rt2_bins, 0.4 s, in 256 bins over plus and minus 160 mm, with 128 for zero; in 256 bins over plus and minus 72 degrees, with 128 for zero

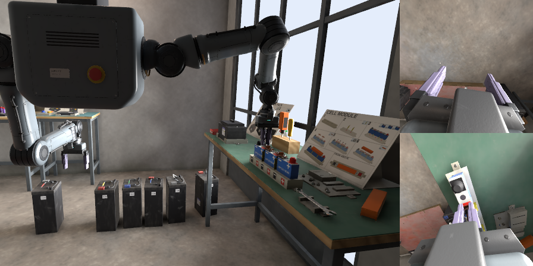R 286 -671 936, -1 0 -100, -1 -100 0, 12. L 454 259 751, 0 0 -100, 0 -100 0, 94. Base. Camera -770 -295 1175, 98 -7 -19, -6 -100 3

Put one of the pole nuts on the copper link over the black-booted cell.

0 126 124 128 128 128 37 254 128 128 128 128 128 128 0 128 128 128
